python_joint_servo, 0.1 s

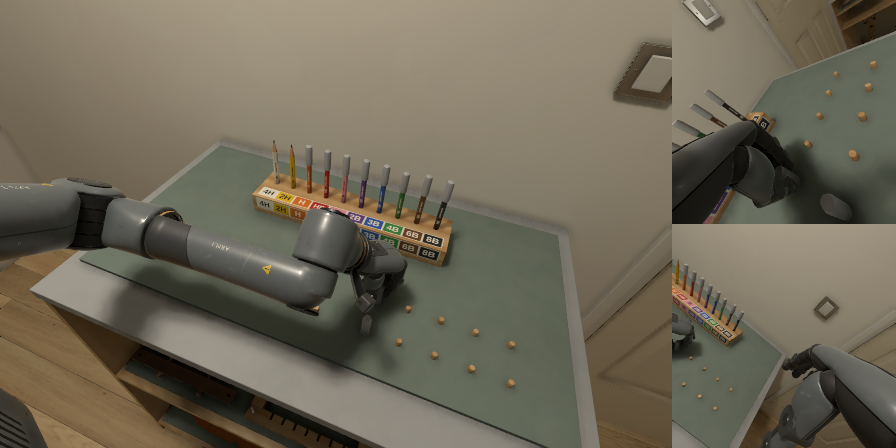R joints 51 92 -31 119 92 -66 22, 565 -279 332, 0 1 -100, 92 38 0, 96, tips 17 -13 122, 29 106 123, 6 107 125, -18 107 121. L joints 37 41 -61 111 17 -70 59, 557 44 42, 5 4 -100, -96 26 -4, 7, tips 16 -36 124, 25 -60 125, 6 -58 125, -13 -41 64. Torso joints 644. Base. Camera 209 -131 562, 56 46 -69, 66 -75 4
right.servo_j([0.886, 1.609, -0.547, 2.069, 1.602, -1.154, 0.383])
right.gripper.move(0.096)
right.move_thumb(0.017, -0.013, 0.122)
right.move_index(0.029, 0.106, 0.123)
right.move_middle(0.006, 0.107, 0.125)
right.move_ring(-0.018, 0.107, 0.121)
left.servo_j([0.644, 0.711, -1.063, 1.942, 0.292, -1.223, 1.033])
left.gripper.move(0.007)
left.move_thumb(0.016, -0.036, 0.124)
left.move_index(0.025, -0.060, 0.125)
left.move_middle(0.006, -0.058, 0.125)
left.move_ring(-0.013, -0.041, 0.064)
torso.move(0.644)
base.move(0.000, 0.000, 0.000)

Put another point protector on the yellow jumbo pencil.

right.servo_j([0.887, 1.608, -0.547, 2.068, 1.602, -1.155, 0.382])
left.servo_j([0.648, 0.712, -1.060, 1.946, 0.299, -1.230, 1.031])
left.gripper.move(0.000)
left.move_thumb(0.017, -0.043, 0.122)
left.move_index(0.025, -0.056, 0.124)
left.move_middle(0.006, -0.055, 0.123)
left.move_ring(-0.013, -0.041, 0.061)
